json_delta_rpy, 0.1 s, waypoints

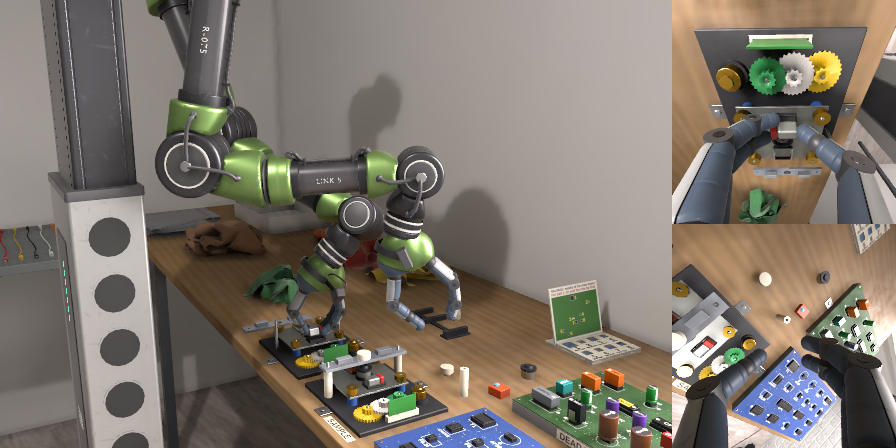R 329 -365 948, 35 -20 -91, 76 -51 41, 37, tips 0 -28 145, 12 27 146, -12 26 146. L 246 -102 855, 0 24 -97, -99 11 3, 22, tips 0 22 145, 12 -13 146, -12 -20 147. Base. Camera -282 -1184 1330, 46 86 -22, 88 -47 -2

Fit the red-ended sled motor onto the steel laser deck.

{"right": {"position": {"x": 0.1, "y": 0.0, "z": -0.1}, "rotation": {"roll": 0.1, "pitch": 0.0, "yaw": 0.4}, "grip": 0.30, "thumb": {"thumb_x": 0.0, "thumb_y": -0.4, "thumb_z": 0.1}, "index": {"index_x": 0.0, "index_y": 0.3, "index_z": 0.2}, "middle": {"middle_x": 0.0, "middle_y": 0.6, "middle_z": 0.1}}, "left": {"position": {"x": 0.2, "y": -0.1, "z": -5.0}, "rotation": {"roll": -0.1, "pitch": 0.0, "yaw": 0.0}, "grip": 0.05, "thumb": {"thumb_x": 0.0, "thumb_y": -3.7, "thumb_z": -0.9}, "index": {"index_x": 0.0, "index_y": 0.4, "index_z": -0.3}, "middle": {"middle_x": 0.0, "middle_y": 8.5, "middle_z": -2.5}}}
